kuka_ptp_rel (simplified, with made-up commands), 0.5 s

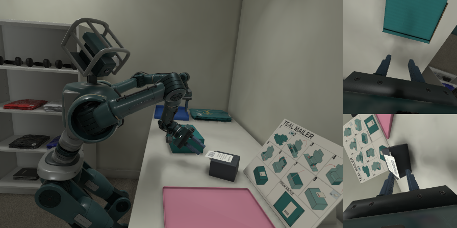R joints 118 9 -133 112 -121 91 52, 512 -148 86, 71 -52 -48, -38 29 -88, 32. L joints 109 44 -98 76 102 -98 -62, 538 290 164, 0 0 -100, -100 7 0, 47. Torso joints 259. Base. Camera 128 -1064 502, 24 94 -25, 97 -23 7

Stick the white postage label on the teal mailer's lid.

R: PTP_REL {A1 -3.67, A2 5.01, A3 0.81, A4 -3.65, A5 -5.63, A6 0.17, A7 -5.15}
R: GRIP(0.3)
L: PTP_REL {A1 0.04, A2 -0.02, A3 0.03, A4 -0.05, A5 0.01, A6 -0.07, A7 -0.01}
